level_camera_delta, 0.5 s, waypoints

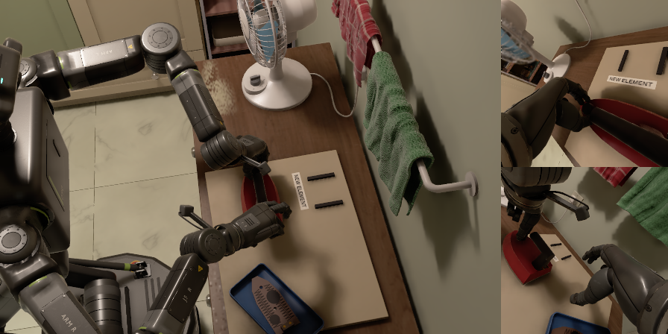R -36 1186 670, 30 92 24, 72 -38 58, 80, tips 15 -1 125, 24 94 125, 6 94 125, -10 40 66, -22 39 59. L -69 1264 886, 0 100 0, -51 0 -86, 27, tips 15 -26 124, 24 -68 126, 6 -69 125, -10 -40 66, -22 -39 60. Camera 1343, -5 82 58, 100 6 0

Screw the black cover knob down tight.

R500500501t500500500i500500500m500500500r500500500l500500500 L499502500500489500480t501494499i499505499m500502500r500500498l501500498
